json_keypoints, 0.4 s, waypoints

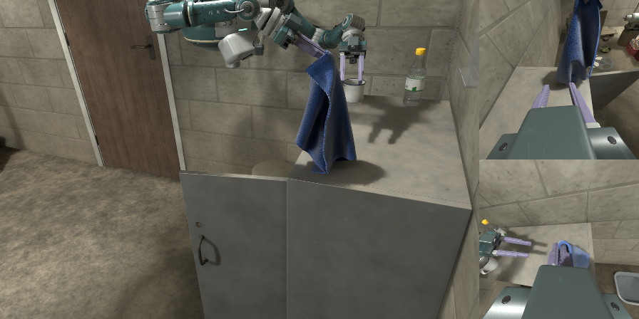R 470 120 1214, 38 74 -56, 73 -61 -30, 3. L 390 271 1110, 68 -49 -55, -59 -81 -1, 40. Camera 1237 -397 1435, -82 29 -49, 36 93 -7
{"right": {"points": [424.2, 31.8, 1281.1, 461.8, 127.4, 1217.9, 478.6, 113.4, 1211.0]}, "left": {"points": [308.3, 329.1, 1175.8, 372.4, 246.6, 1109.7, 407.4, 295.1, 1110.1]}}

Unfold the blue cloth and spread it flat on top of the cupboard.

{"right": {"points": [423.7, 46.0, 1296.0, 473.3, 136.4, 1233.6, 483.6, 122.0, 1224.3]}, "left": {"points": [273.2, 285.3, 1097.5, 357.5, 216.6, 1038.6, 381.4, 271.4, 1039.2]}}
